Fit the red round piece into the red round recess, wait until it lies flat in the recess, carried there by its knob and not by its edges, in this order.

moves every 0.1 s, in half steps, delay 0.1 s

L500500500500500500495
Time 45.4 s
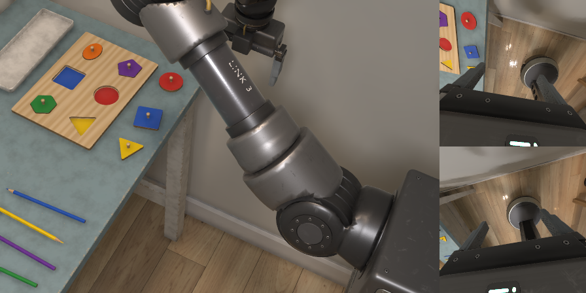C554 R633704430500600500590500457110e673626380 L531726461500600500590500457110e491638417

L492504507
L480510519500500500485
L465520533
L453530547500500500489
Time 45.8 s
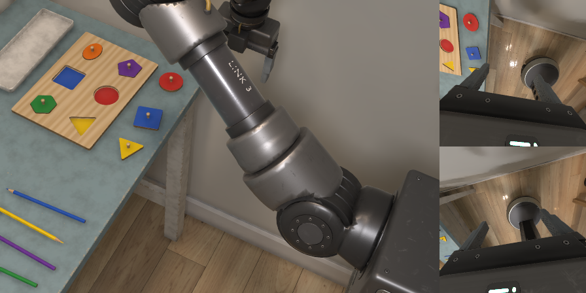C554 R633704430500600500590500457110e673626380 L529727464500600500590500457095e491639418

L446538555
L441544561500500500489
L438550562
L439552560502500501488
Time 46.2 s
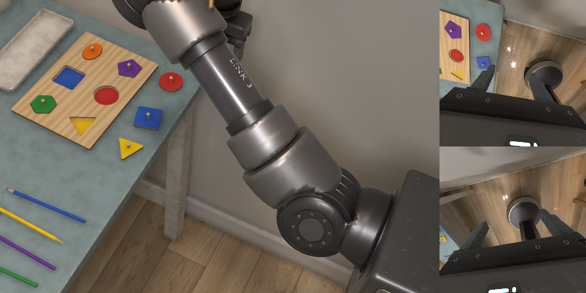C554 R633704430500600500590500457110e673626380 L517736476501600499590499457073e492644422

L440556558
L443562557502500501489
L447568553
L452572549502500501493
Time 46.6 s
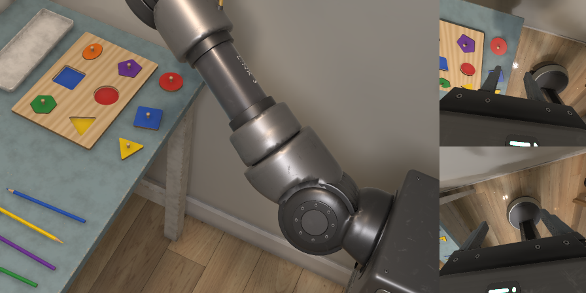C554 R633704430500600500590500457110e673626380 L505748488500600499590499457050e495651430

L461570540
L473562528502500501497
L487550515
L494536506
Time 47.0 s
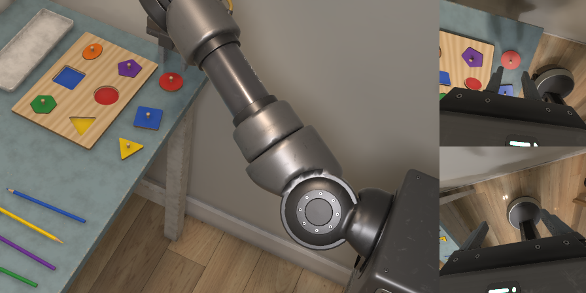C554 R633704430500600500590500457110e673626380 L497762495500600499590500457039e499662438

L499520502
L500508500
L502504501
hold
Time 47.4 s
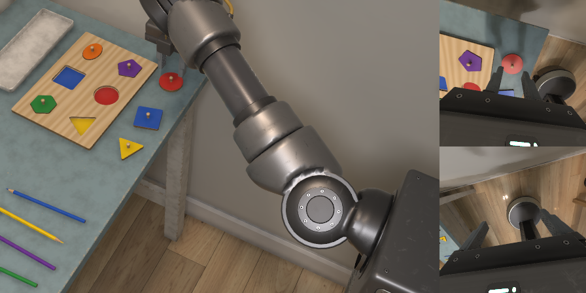C554 R633704430500600500590500457110e673626380 L497766496500600500590500457039e500665440

hold
L501498498
hold
hold
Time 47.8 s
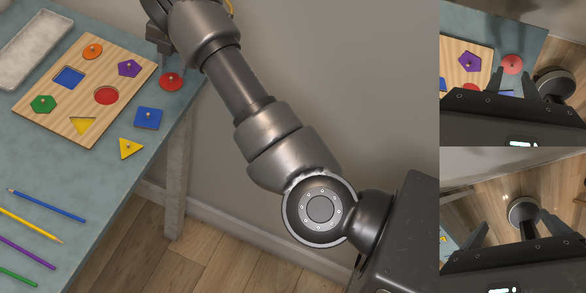C554 R633704430500600500590500457110e673626380 L497767496500600500590500457039e500665440

hold
L500514500500500500492
L497528501500500500485
L497534501
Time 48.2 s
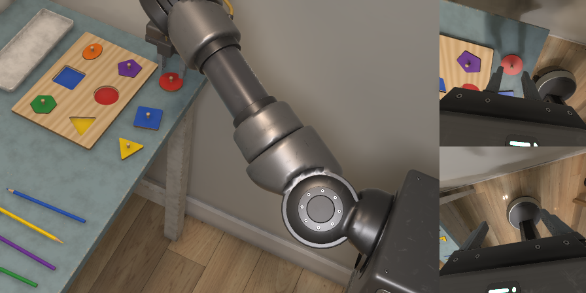C554 R633704430500600500590500457110e673626380 L497768496500600500590500457039e500666440

L499532502500500500489
L500524500
L501514498
L501504498
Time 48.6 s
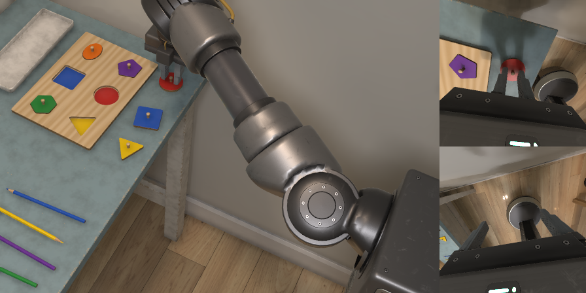C554 R633704430500600500590500457110e673626380 L497775496500600499590500457022e501670442

hold
L500500500500500500478
hold
hold
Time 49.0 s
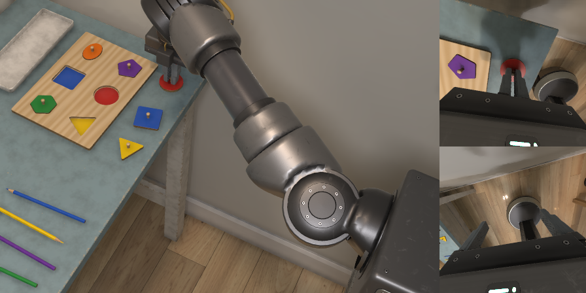C554 R633704430500600500590500457110e673626380 L497775496500600500591500457007e501671442

hold
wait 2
L498484499
L495466497
L482448492
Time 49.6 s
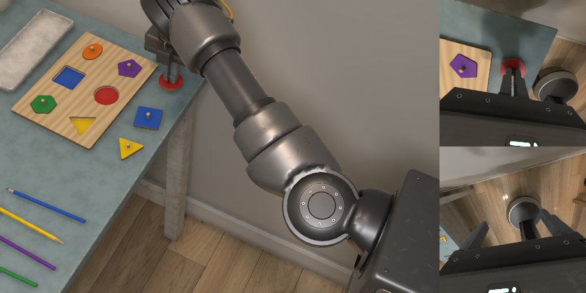C554 R633704430500600500590500457110e673626380 L496773496500600500591500457006e500670441

L463438484
L443444475
L425458470500500500500
L416476466
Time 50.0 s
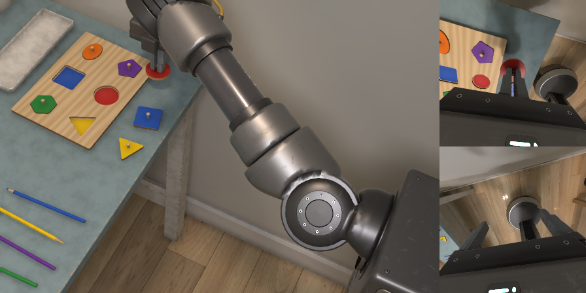C554 R633704430500600500590500457110e673626380 L489762493500600500590500457006e495663436

L412494464
L415514464
L420530467
L439542475
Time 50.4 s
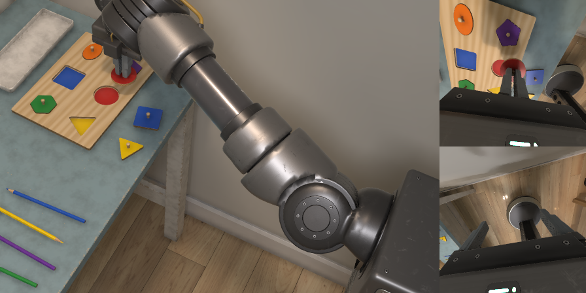C554 R633704430500600500590500457110e673626380 L471761486501600500590499457006e488664429

L462544486
L483536493
L495522497
L500510500
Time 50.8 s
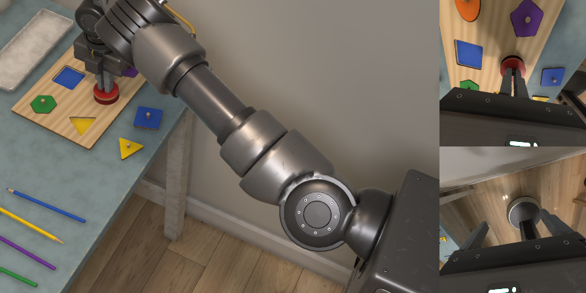C554 R633704430500600500590500457110e673626380 L462770482500600500590500457006e485671429

hold
hold
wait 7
L502504501
L502508501
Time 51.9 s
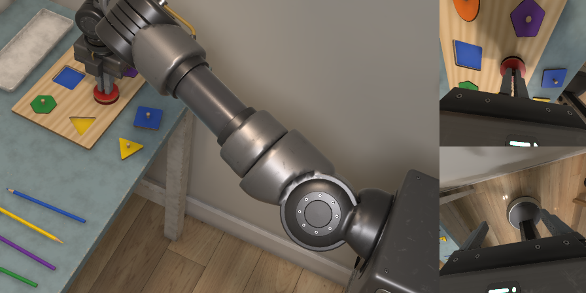C554 R633704430500600500590500457110e673626380 L462771482500600500590500457006e485672429

L500508500
L498508499
L498508499
L500508500
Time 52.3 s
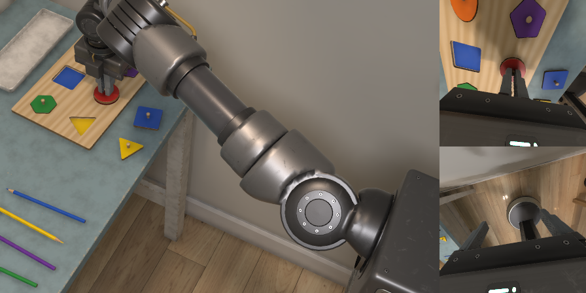C554 R633704430500600500590500457110e673626380 L462772483500600500590500457006e485673429

L502508501
L502506501
hold
L500500500
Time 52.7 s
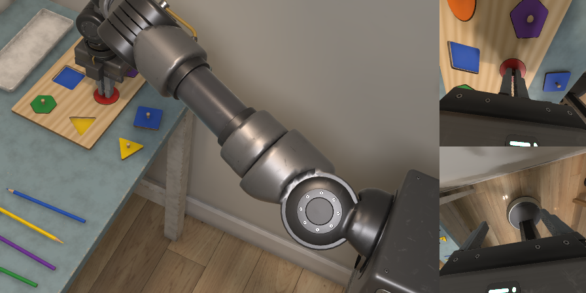C554 R633704430500600500590500457110e673626380 L462774483500600500590500457006e485674430

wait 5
L501500498500500500516
hold
hold
hold
hold
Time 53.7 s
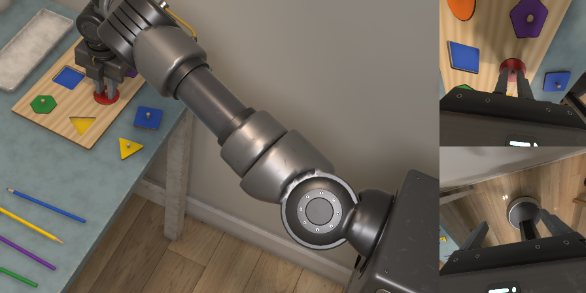C554 R633704430500600500590500457110e673626380 L462774483500600500590500457022e485674430

L500498500
L500492500500500500523
L501480498
L502462497500500500537
